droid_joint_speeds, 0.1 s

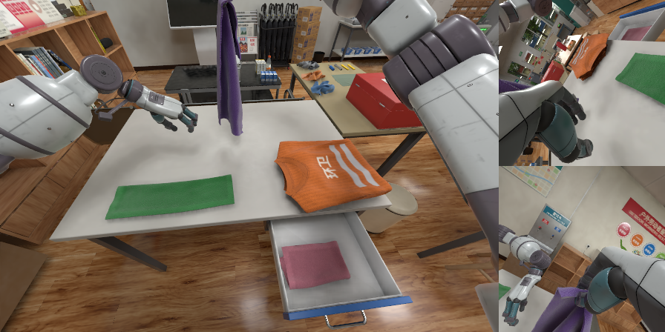R joints 122 23 -55 60 120 -76 -45, 870 6 1317, 4 47 -88, 8 88 47, 0, tips 22 49 153, 29 68 155, 6 64 154. L joints 94 53 -58 99 101 -64 -67, 773 195 973, 38 -9 -92, 11 99 -5, 42, tips 22 -27 153, 30 -89 155, 6 -89 154. Torso joints 402. Base. Head -6 49. Camera 225 -8 1350, 66 -6 -75, -10 -100 0

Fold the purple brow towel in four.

[0.00, 0.00, 0.00, -0.01, 0.00, 0.00, 0.00, 1.00, 0.000, 0.000, 0.000, 0.000, 0.000, 0.000, 0.000, 0.000, 0.000, -0.10, -0.02, 0.06, 0.19, -0.17, 0.26, -0.24, 0.65, 0.000, 0.000, 0.000, 0.000, 0.000, 0.000, 0.000, 0.000, 0.000, 0.000, 0.000, 0.000, 0.00, 0.00, 0.00]
